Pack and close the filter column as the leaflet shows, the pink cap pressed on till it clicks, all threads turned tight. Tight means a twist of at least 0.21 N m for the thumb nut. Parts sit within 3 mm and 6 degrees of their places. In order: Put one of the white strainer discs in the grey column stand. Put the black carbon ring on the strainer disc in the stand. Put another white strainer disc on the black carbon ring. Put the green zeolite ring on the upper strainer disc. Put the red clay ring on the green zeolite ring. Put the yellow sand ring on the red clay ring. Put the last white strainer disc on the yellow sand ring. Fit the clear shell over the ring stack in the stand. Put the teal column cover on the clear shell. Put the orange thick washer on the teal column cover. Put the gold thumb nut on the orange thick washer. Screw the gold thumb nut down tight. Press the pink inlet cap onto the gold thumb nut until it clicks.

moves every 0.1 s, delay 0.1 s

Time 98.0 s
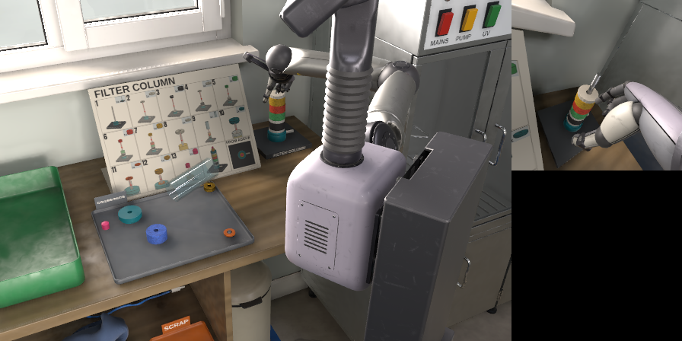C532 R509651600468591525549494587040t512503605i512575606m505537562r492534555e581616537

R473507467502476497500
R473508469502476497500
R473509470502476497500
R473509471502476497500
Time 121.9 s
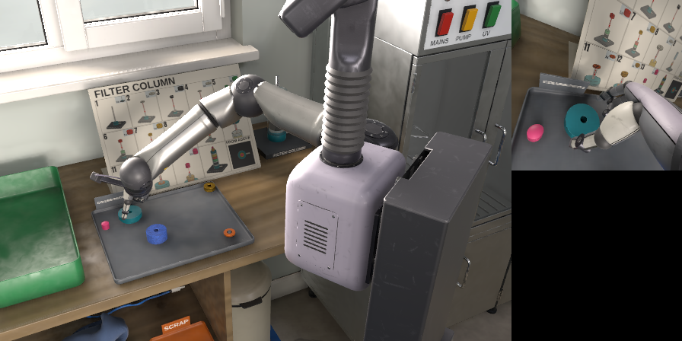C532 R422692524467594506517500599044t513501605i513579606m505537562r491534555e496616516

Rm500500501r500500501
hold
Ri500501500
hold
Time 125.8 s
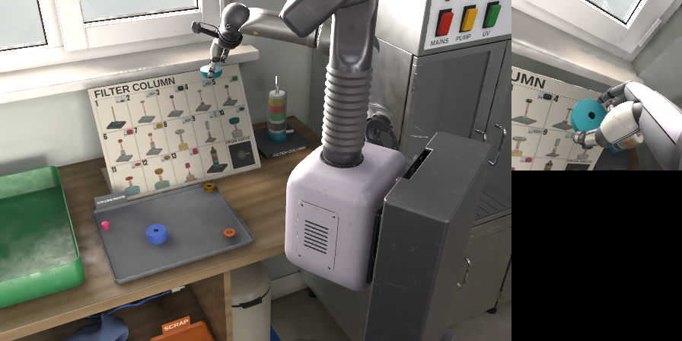C532 R474625595466594499497500600035t512507605i512571606m505538552r491535547e558597539

R543493557500497500500
R544502556500497500500
R544511555501497500500
R542522551501497500500
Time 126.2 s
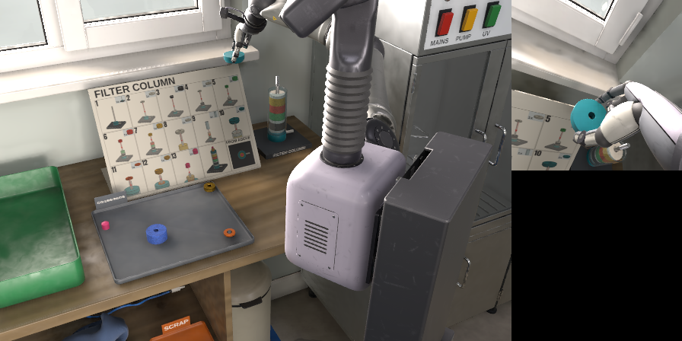C532 R490625615465594497493501600035t512507605i512571606m505538552r491535547e560601540

R539529547
R532530538
R525527528501499499500
R515518516
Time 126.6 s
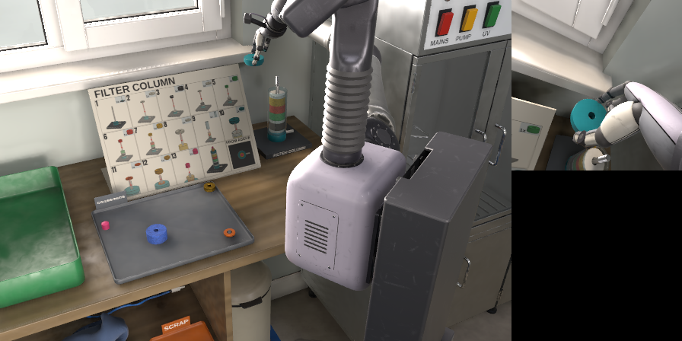C532 R500634626466594497491500600035t512507605i512571606m505538552r491535547e558605542

hold
hold
hold
hold
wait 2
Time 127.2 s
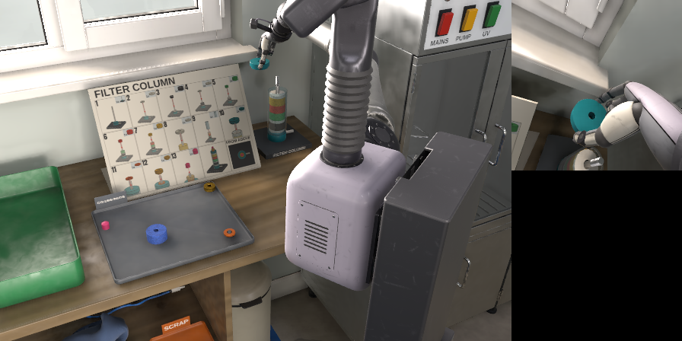C532 R502636628466594497491500600035t512507605i512571606m505538552r491535547e558607542

R498500497
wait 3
R500500499
hold
hold
R510498495
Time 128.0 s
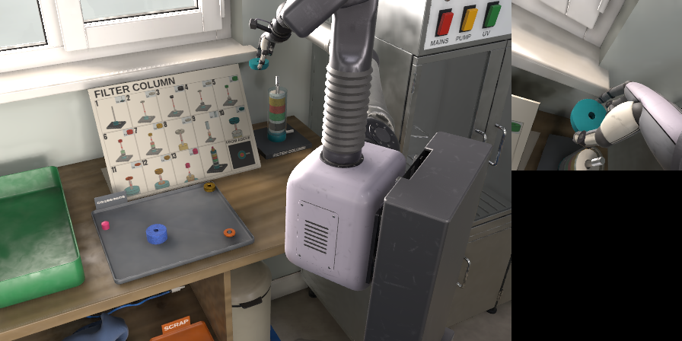C532 R502636628466594497491500600035t512507605i512571606m505538552r491535547e558606542

R521497490
R531498486
R535501484
R530508486
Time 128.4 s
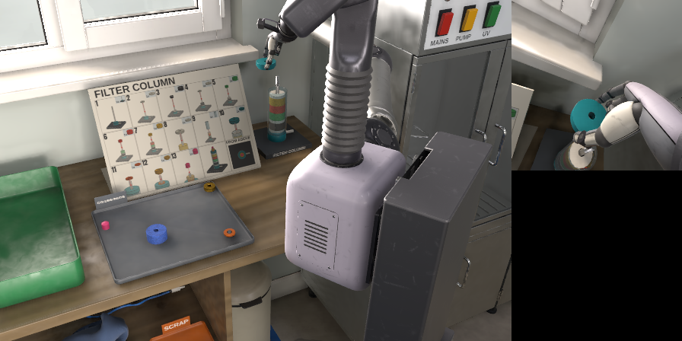C532 R510635624466594497491500600035t512507605i512571606m505538552r491535547e569609540

R521513489
R512516493
R505517496
R502522498
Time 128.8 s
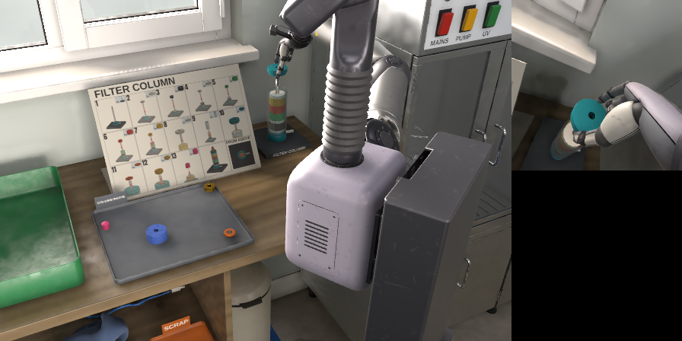C532 R516640621466594497491500600035t512507605i512571606m505538552r491535547e576613539

R500527499499500500500
R500529499
R499527499
R499523499
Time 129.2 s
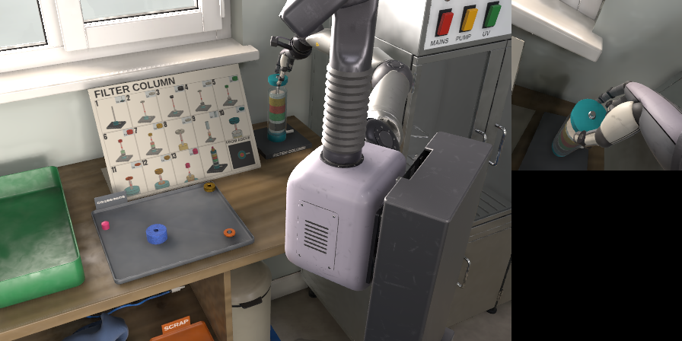C532 R516649621466594496491501600035t512507605i512571606m505538552r491535547e577616539

R500518499
R500511499
hold
R500502499
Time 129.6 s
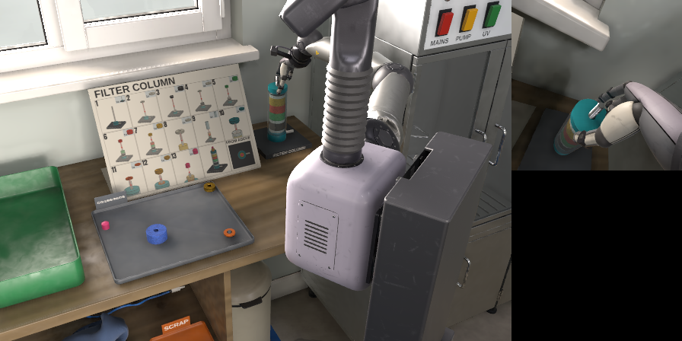C532 R516653621466594496491501600035t512507605i512571606m505538552r491535547e578617539

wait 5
R500500500
hold
hold
hold
Rt501511499i501489499r500501500
Rt500504500i500496500r500501500
Rt500499500i500501500r500499500
Rt500498500i500502500r500499500
Rt500497500i500503500
Rt500496500i500504500
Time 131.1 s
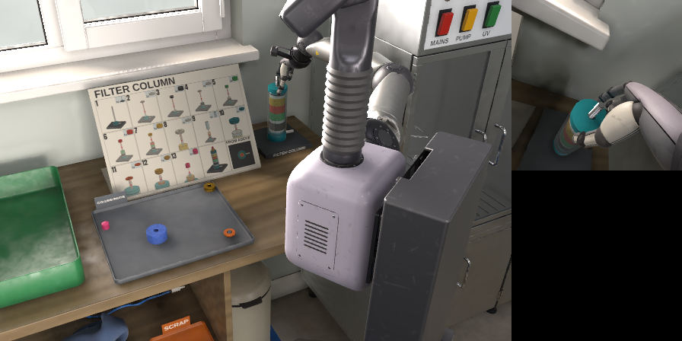C532 R516653622466594496491501600040t513503605i512574606m505538552r491535547e578617539

Rt500495500i500506500m500499504r500499504
Rm500500505
Rm500500506r500499506
Rm500500505r500500505
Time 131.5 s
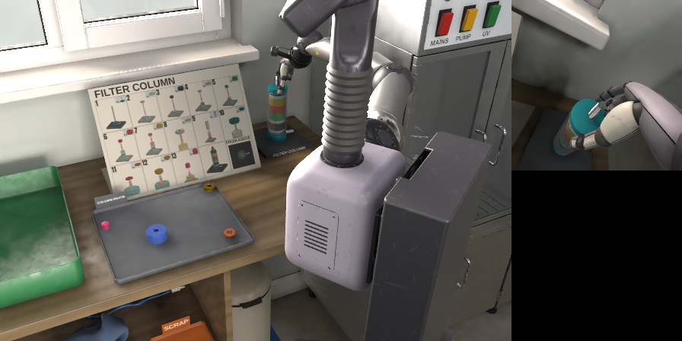C532 R516653622466594496491501600047t513499605i512579606m505537557r492534551e578617539

R501500499m500500504
R510496499m500499503r500500502
R520490497501499500500
R529483487501495500500m500500501
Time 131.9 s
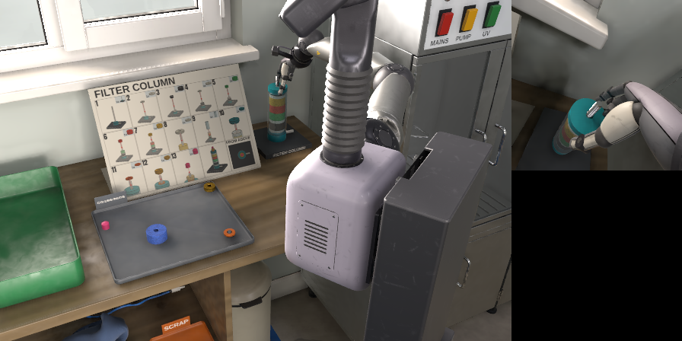C532 R518651621466594496491500600047t513499605i512579606m505536562r492534555e579618538

R531478472500491500500
R524478455500487500500
R513480442500484500500e531536481
R501485434500481500500
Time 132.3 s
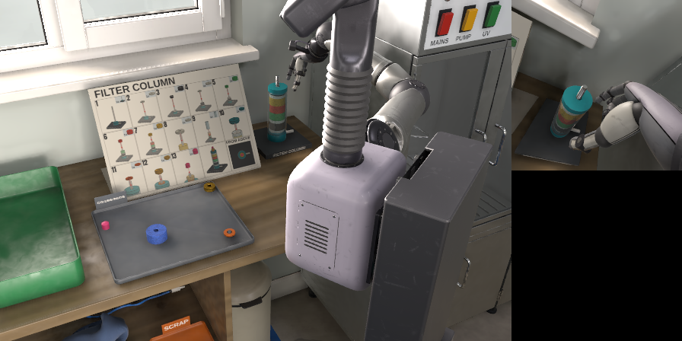C532 R526644607466594492476500597047t513499605i512579606m505537562r492534555e590628533

R493489430500479500500
R487494430500477500500
R482497430500476500500
R478501432500476500500
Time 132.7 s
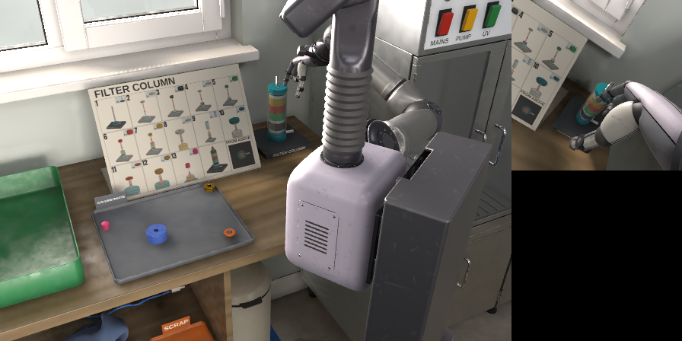C532 R523642588468594486456499590047t513499605i512579606m505537562r492534555e595637528

R476503433499475500500
R474506435499475500500
R473509437499475500500
R472512438499475500500
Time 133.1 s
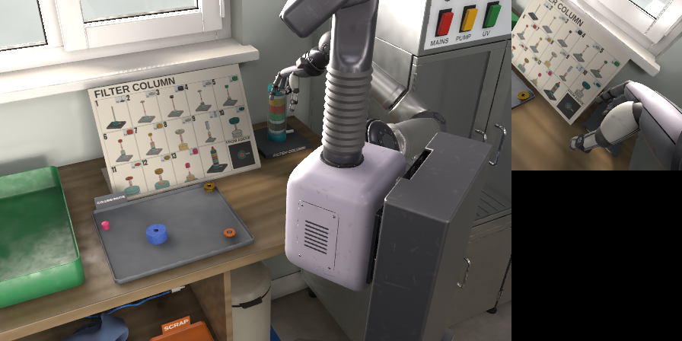C532 R514643567473594479434498575047t513499605i512579606m505537562r492534555e597640525

R471514439499475501500
R470517440500475501500
R469520441500475501500
R468524442500476500500
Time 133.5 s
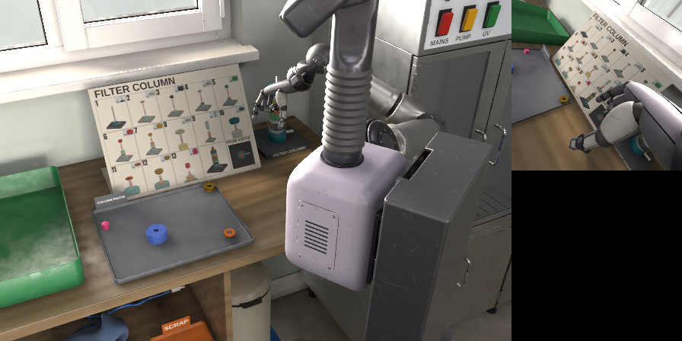C532 R505648548480594472416498554047t513499605i512579606m505537562r492534555e597640525

R468528442500476500500
R469533443500477500500
R470537445499477501500
R473542448499479501500
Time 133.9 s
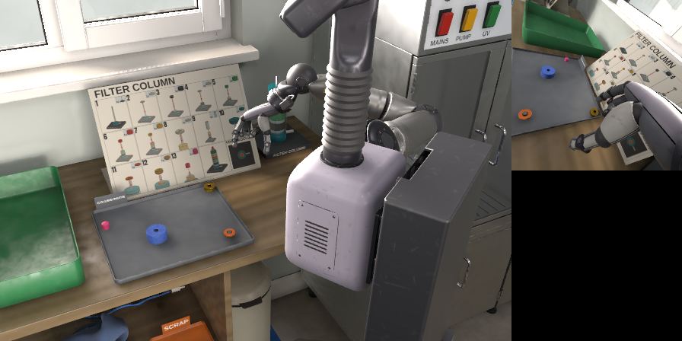C532 R494657530488594468405498530047t513499605i512579606m505537562r492534555e594636529

R475547451499480501500
R479553456500482500500
R483555461500485500500
R489550470500490500500
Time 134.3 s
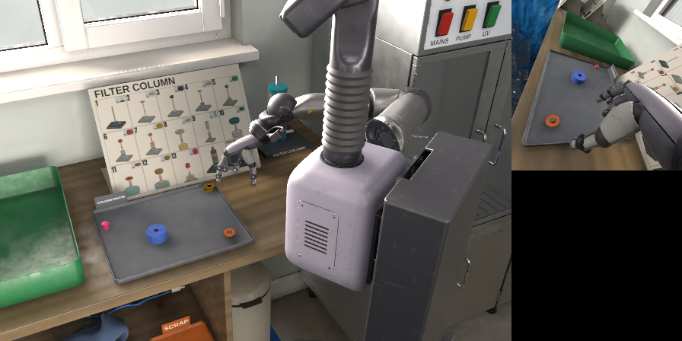C532 R486675514495594466400498508047t513499605i512579606m505537562r492534555e586626535

R493541479
R497527488500498501500
hold
hold
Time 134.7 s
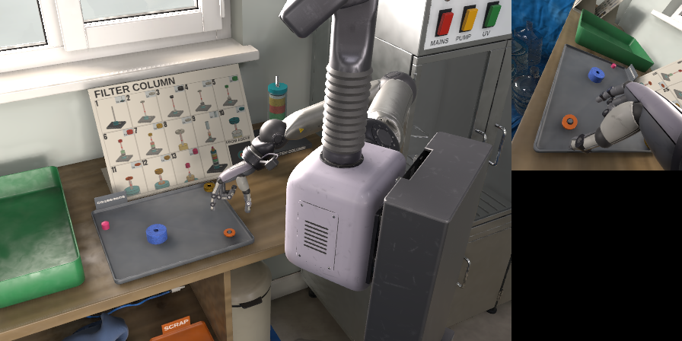C532 R485683510496594466400497505047t513499605i512579606m505537562r492534555e580621538

hold
hold
R499507496t500504500i500497500
R498512492t500512500i500489500
R498517490i500489500
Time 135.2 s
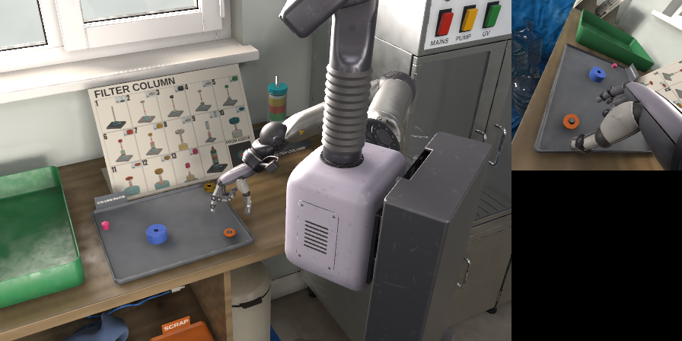C532 R485684510496594466400497505044t513501605i513578606m505537562r492534555e578621539

R498519489t500510500i500490500
R499520491t500502500i500498500
R499521492t500506499i501493499m500500498r500500499
R499520495t500502500i500498500m500500501r500500501
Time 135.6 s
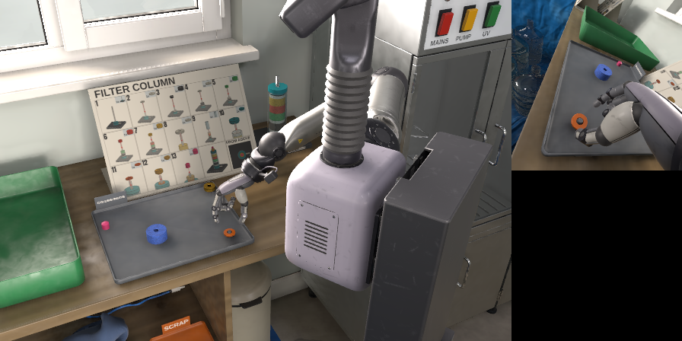C532 R484690507496594466400497505028t513511605i513567606m505537562r492534555e573619541

R499519497i500496500m500500501r500500501
R499513498i500501500
Ri500501500
hold
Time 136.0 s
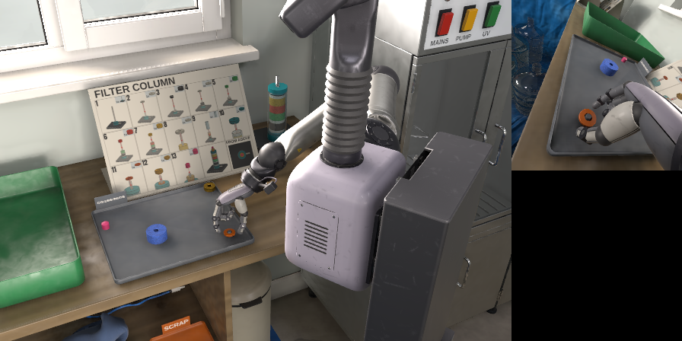C532 R484695506496594466400497505025t513513605i513564605m505537562r492534556e570619542

hold
hold
Rt500505500i500495500
hold
Rt500505500i500495500
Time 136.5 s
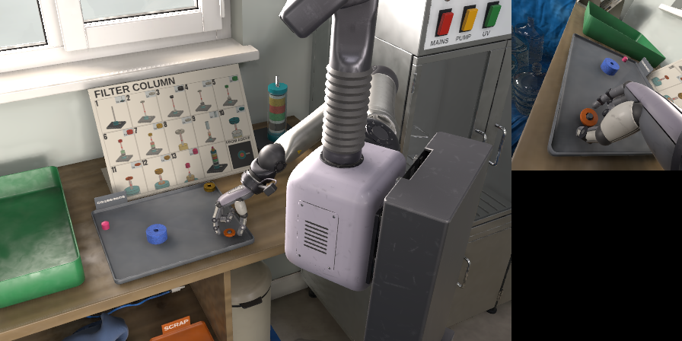C532 R484695506496594466400497505019t513517605i513561605m505537563r492534556e570619542

Rt500505500i500495500
Rt500501500i500499500
Rt500505499i500495499m500500499r500500498
Rt500506499i500494499m500500497
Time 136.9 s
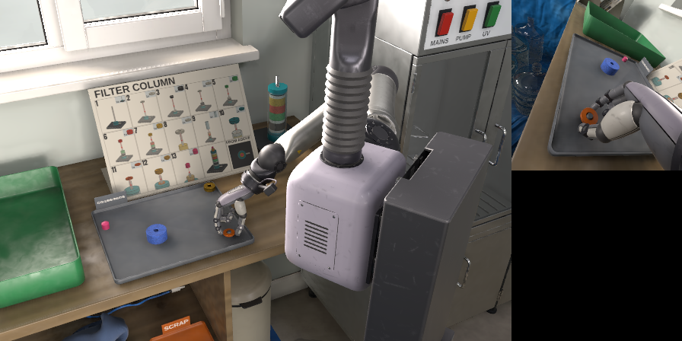C532 R484695506496594466400497505016t513520605i513558605m505537562r492534556e570619542

Rr500500497
R500496500m500500497
R500486501m500500497r500500498
R500474510500503500500r500500498
